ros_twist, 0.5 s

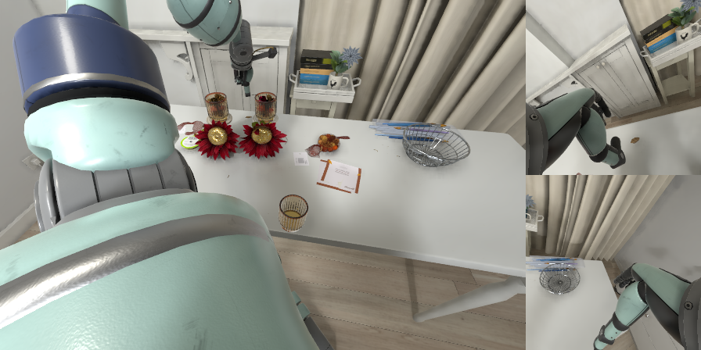R 645 7 348, 0 0 -100, 100 0 0, 96, tips 15 -12 123, 21 106 124, 4 106 125, -13 107 122. L 452 694 110, 0 4 -100, -43 -90 -4, 26, tips 16 -19 106, 16 -75 108, 6 -44 74, -10 -40 66. Camera 91 65 456, 38 56 -74, 82 -57 -1

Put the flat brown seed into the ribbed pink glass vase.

right_twist: {linear: {x: 0.000, y: 0.000, z: 0.000}, angular: {x: 0.00, y: 0.00, z: 0.00}}
right_gripper: {position: 0.096}
right_thumb: {thumb_x: 0.000, thumb_y: 0.000, thumb_z: 0.000}
right_index: {index_x: 0.000, index_y: 0.000, index_z: 0.000}
right_middle: {middle_x: 0.000, middle_y: 0.000, middle_z: 0.000}
right_ring: {ring_x: 0.000, ring_y: 0.000, ring_z: 0.000}
left_twist: {linear: {x: 0.008, y: 0.012, z: -0.123}, angular: {x: 0.00, y: 0.00, z: -0.04}}
left_gripper: {position: 0.026}
left_thumb: {thumb_x: 0.000, thumb_y: 0.000, thumb_z: 0.000}
left_index: {index_x: 0.000, index_y: 0.000, index_z: 0.000}
left_middle: {middle_x: 0.000, middle_y: 0.000, middle_z: 0.000}
left_ring: {ring_x: 0.000, ring_y: 0.000, ring_z: 0.000}
